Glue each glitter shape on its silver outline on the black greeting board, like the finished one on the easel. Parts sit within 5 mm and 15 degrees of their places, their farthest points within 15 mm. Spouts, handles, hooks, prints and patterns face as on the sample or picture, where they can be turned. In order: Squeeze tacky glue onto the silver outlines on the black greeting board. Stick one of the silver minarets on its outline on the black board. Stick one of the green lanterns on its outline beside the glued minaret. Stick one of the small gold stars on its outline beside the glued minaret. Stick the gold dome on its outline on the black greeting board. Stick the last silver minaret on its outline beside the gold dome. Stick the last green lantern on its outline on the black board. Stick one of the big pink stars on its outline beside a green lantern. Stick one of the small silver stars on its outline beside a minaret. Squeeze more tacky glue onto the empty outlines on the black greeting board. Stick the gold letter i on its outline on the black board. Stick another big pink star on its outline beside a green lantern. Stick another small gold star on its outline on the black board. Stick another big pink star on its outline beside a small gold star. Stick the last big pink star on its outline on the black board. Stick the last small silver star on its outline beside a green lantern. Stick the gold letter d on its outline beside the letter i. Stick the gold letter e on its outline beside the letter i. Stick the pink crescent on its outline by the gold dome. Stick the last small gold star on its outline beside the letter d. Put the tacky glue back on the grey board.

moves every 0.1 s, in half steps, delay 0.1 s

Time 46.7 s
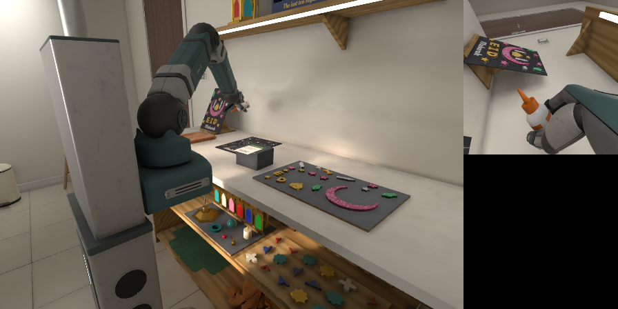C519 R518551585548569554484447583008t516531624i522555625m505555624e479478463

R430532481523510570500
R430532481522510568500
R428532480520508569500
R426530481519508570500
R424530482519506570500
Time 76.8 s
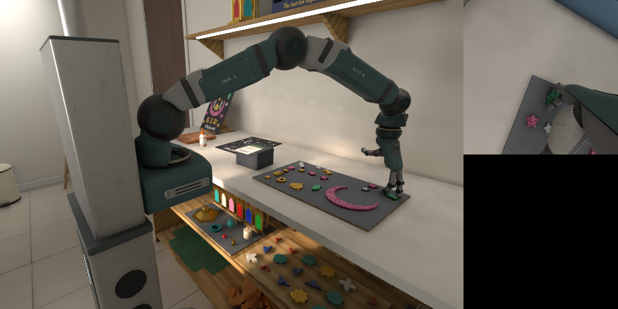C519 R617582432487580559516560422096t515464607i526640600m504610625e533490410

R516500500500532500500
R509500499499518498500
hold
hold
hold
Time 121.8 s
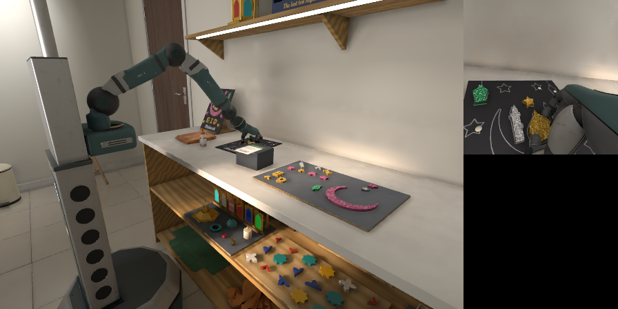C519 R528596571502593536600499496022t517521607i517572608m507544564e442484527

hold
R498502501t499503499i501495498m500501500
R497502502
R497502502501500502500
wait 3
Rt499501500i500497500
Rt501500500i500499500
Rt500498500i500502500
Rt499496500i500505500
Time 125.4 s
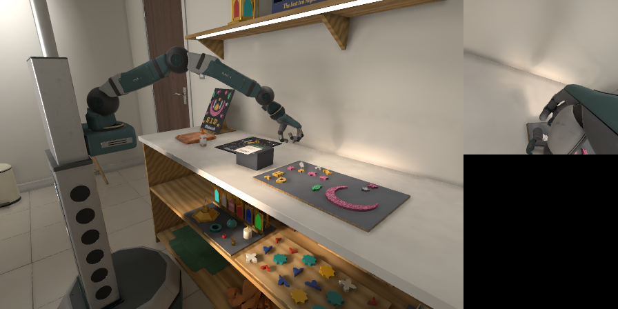C519 R565577499502600503600498494007t517531607i518563608m507543574e451491498

R529544408488498503500
R519548426489496502500
R511546452
R508540474497500499500
R503522489
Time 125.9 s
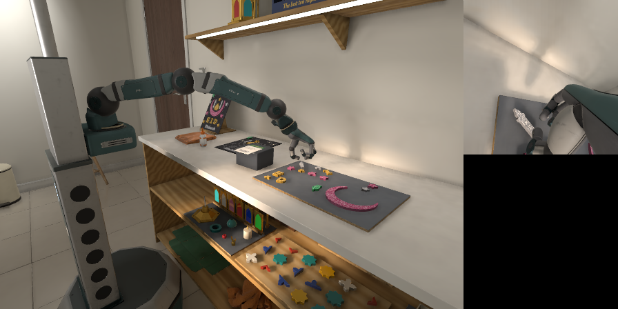C519 R571589480499600495600500496007t517531607i518563608m507543574e457510489

R500506496
hold
hold
R501506502498498501500
R502512503497496499500
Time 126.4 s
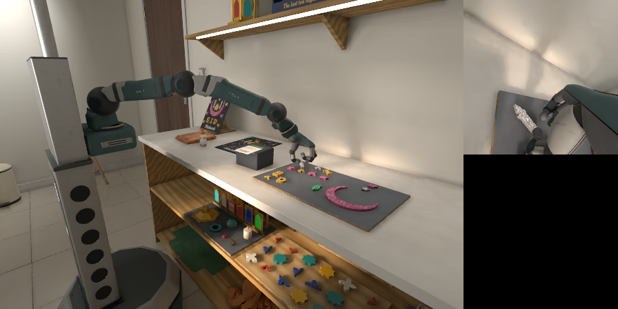C519 R571591479500600494600500497007t517531607i518563608m507543574e458512489

R504516502
R503516501
R500514500
R500510500
R500506500
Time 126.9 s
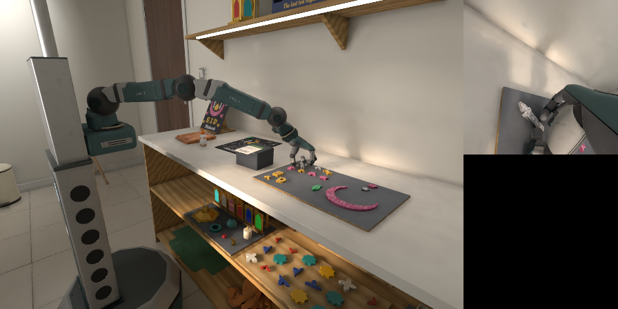C519 R571595479500600493600500498007t517531607i518563608m507543574e458516489

hold
hold
hold
Rt500505499i500495500
hold
hold
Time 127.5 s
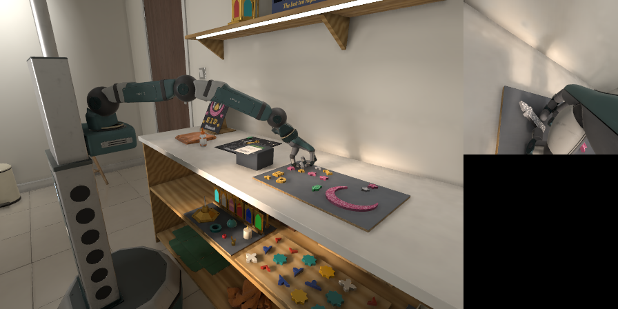C519 R571596479500600493600500498006t517531607i518562608m507543574e459516489

Ri500495500
Rt500499499i500499499
Rt501501499i501497498m500500497
hold
Rt501503499i501497499m500500497
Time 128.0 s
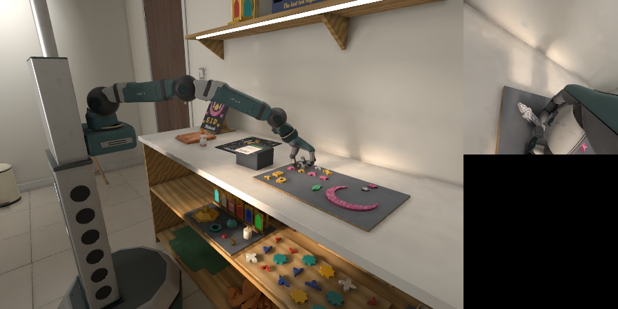C519 R571596479500600493600500498002t517534606i518558607m507543574e459516489

Ri500497499m500500497
Rm500500497
Rt500503499m500500497
R498486504m500500497
R499462510m500500497
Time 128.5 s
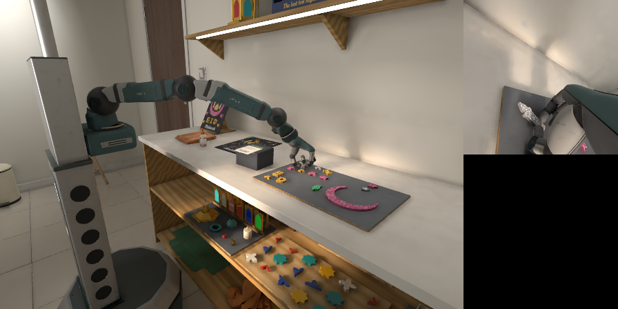C519 R571596479500600493600500498001t518534606i518558607m507543569e459516489

R494452534502498499500
R486460574504496500500
R479472601507496500500i500497499m500501498
R477484609509496499500
R475492610509496499500
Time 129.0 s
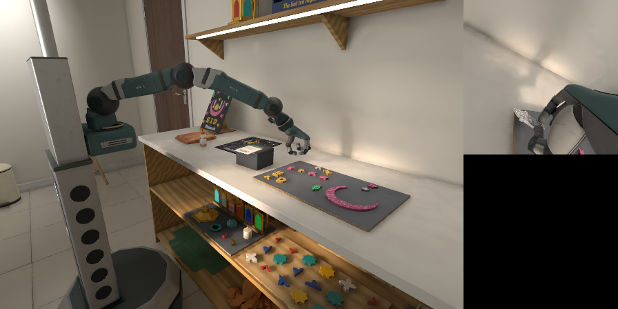C519 R569586493501600497600499501001t518534606i518557607m507543565e456504495

R472496610508494502500
R468498610508494502500
R463500610509494499500
R461502610509494499500
R460504608508494502500
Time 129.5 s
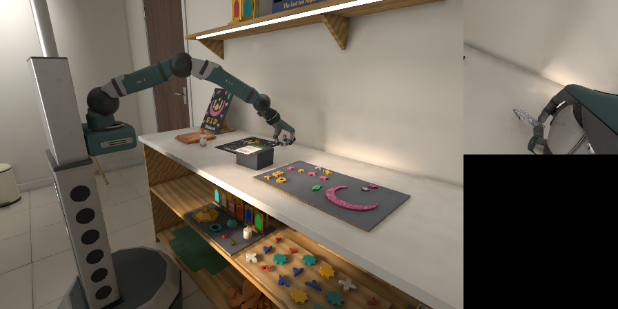C519 R560585523501600505600499506001t518534606i518557608m507544564e452494507

R454508607508494502500
R450512604508494502500
R452514596508494502500
R460514582507496503500
R470520562505496501500
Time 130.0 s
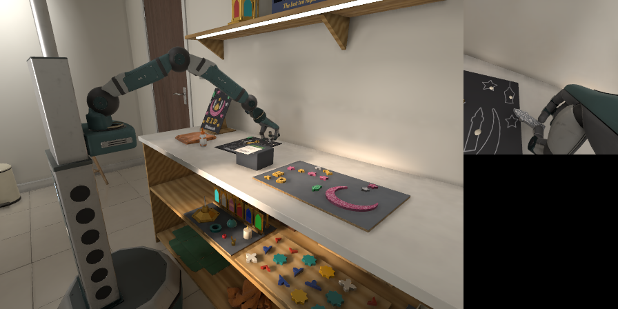C519 R548588551499599512599499511001t518534606i518557608m507544564e448490518

R481526539503498501500
R491522520
R497510507
R498502501500500500500
hold
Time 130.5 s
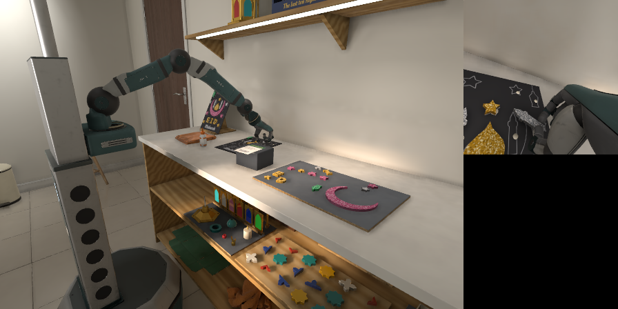C519 R543593561498599515599500513001t518534606i518557608m507544564e447491522

hold
R500504500504506500500
R498508501509510499500
R498512501507508500500
R500514500
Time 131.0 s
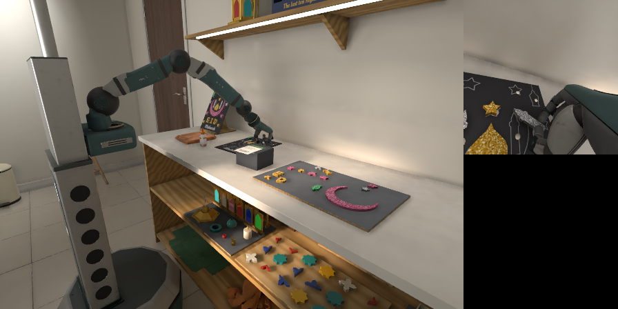C519 R543594561499598518600500509001t518534606i518557608m507544564e447491522

R500514500
R499510498
hold
hold
hold
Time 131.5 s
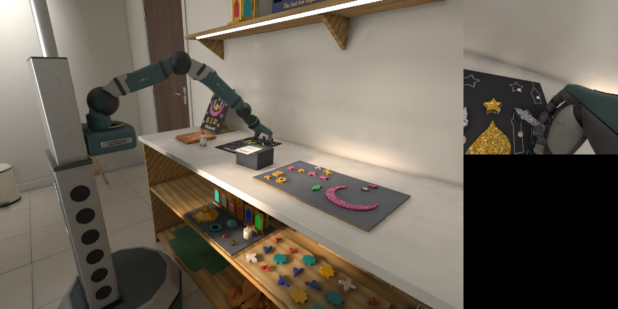C519 R543596561499598519600500508001t518534606i518557608m507544564e448493523

hold
Rt500501500i500499500
Rt500499500i500501500
Rt500496500i500503500
Rt500494500i499506500
Rt500493502i499509500m500499504
